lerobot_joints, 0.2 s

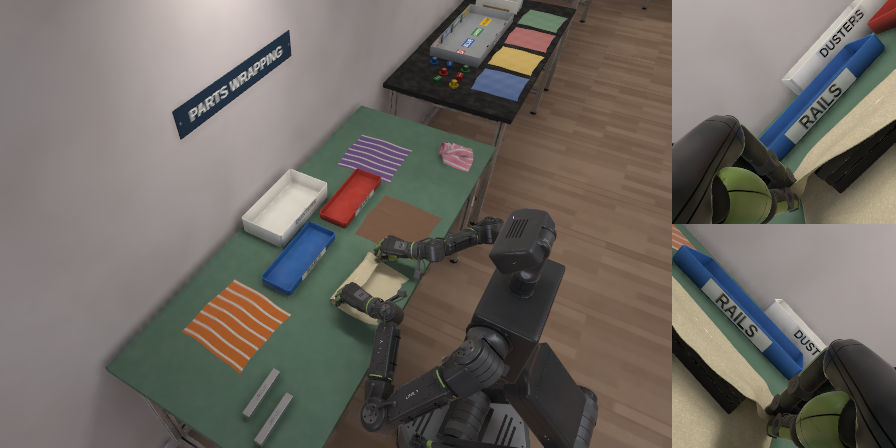R joints 34 43 -54 128 -4 -68 54, 499 -128 41, 53 1 -85, 82 24 52, 0, tips 14 41 126, 22 50 125, 4 49 127, -13 47 122, -28 49 109. L joints 39 36 -58 124 -5 -73 54, 511 92 44, 53 1 -85, -83 24 -51, 0, tips 13 -43 125, 20 -53 126, 3 -49 127, -13 -47 121, -27 -49 110. Torso joints 343. Base. Camera 30 890 1407, 37 -58 -73, -85 -53 -1
{"right_j1.pos": 34.1, "right_j2.pos": 43.3, "right_j3.pos": -54.0, "right_j4.pos": 128.2, "right_j5.pos": -3.7, "right_j6.pos": -67.8, "right_j7.pos": 54.2, "right_grip.pos": 0, "right_thumb_x.pos": 13.9, "right_thumb_y.pos": 40.7, "right_thumb_z.pos": 125.8, "right_index_x.pos": 22.2, "right_index_y.pos": 49.6, "right_index_z.pos": 125.4, "right_middle_x.pos": 4.5, "right_middle_y.pos": 48.8, "right_middle_z.pos": 126.5, "right_ring_x.pos": -12.7, "right_ring_y.pos": 47.0, "right_ring_z.pos": 122.0, "right_little_x.pos": -27.8, "right_little_y.pos": 48.7, "right_little_z.pos": 109.0, "left_j1.pos": 38.8, "left_j2.pos": 36.0, "left_j3.pos": -58.0, "left_j4.pos": 124.3, "left_j5.pos": -4.9, "left_j6.pos": -72.7, "left_j7.pos": 53.7, "left_grip.pos": 0, "left_thumb_x.pos": 13.0, "left_thumb_y.pos": -43.0, "left_thumb_z.pos": 125.3, "left_index_x.pos": 20.1, "left_index_y.pos": -52.6, "left_index_z.pos": 126.3, "left_middle_x.pos": 3.3, "left_middle_y.pos": -49.0, "left_middle_z.pos": 126.9, "left_ring_x.pos": -12.9, "left_ring_y.pos": -46.7, "left_ring_z.pos": 121.4, "left_little_x.pos": -27.4, "left_little_y.pos": -48.7, "left_little_z.pos": 109.6, "t1.pos": 343.0, "forward.pos": 0.0, "left.pos": 0.0, "turn_left.pos": 0.0}

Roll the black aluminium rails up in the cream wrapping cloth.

{"right_j1.pos": 33.1, "right_j2.pos": 43.1, "right_j3.pos": -54.6, "right_j4.pos": 127.8, "right_j5.pos": -5.2, "right_j6.pos": -67.5, "right_j7.pos": 54.3, "right_grip.pos": 0, "right_thumb_x.pos": 17.1, "right_thumb_y.pos": 64.1, "right_thumb_z.pos": 117.3, "right_index_x.pos": 19.8, "right_index_y.pos": 37.5, "right_index_z.pos": 121.0, "right_middle_x.pos": 4.5, "right_middle_y.pos": 42.7, "right_middle_z.pos": 123.6, "right_ring_x.pos": -12.7, "right_ring_y.pos": 47.4, "right_ring_z.pos": 121.6, "right_little_x.pos": -27.7, "right_little_y.pos": 48.9, "right_little_z.pos": 108.8, "left_j1.pos": 37.7, "left_j2.pos": 35.8, "left_j3.pos": -58.4, "left_j4.pos": 123.8, "left_j5.pos": -6.4, "left_j6.pos": -71.9, "left_j7.pos": 54.2, "left_grip.pos": 0, "left_thumb_x.pos": 17.0, "left_thumb_y.pos": -63.2, "left_thumb_z.pos": 117.6, "left_index_x.pos": 19.5, "left_index_y.pos": -38.2, "left_index_z.pos": 121.2, "left_middle_x.pos": 4.3, "left_middle_y.pos": -41.6, "left_middle_z.pos": 123.1, "left_ring_x.pos": -12.8, "left_ring_y.pos": -47.5, "left_ring_z.pos": 121.4, "left_little_x.pos": -27.5, "left_little_y.pos": -49.2, "left_little_z.pos": 109.6, "t1.pos": 343.0, "forward.pos": 0.1, "left.pos": 0.2, "turn_left.pos": 0.0}
